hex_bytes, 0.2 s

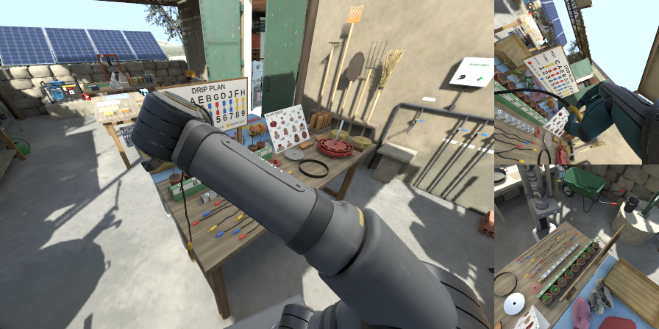R -87 177 380, 23 79 57, -29 -50 81, 3, tips 16 27 91, 15 48 91, 5 38 53. Base. Head -20 34. Camera 1513, 0 56 83, 100 0 0

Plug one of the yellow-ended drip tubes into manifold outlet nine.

802801801800800800FFF8008008008008008008008008009164FD8B9800800
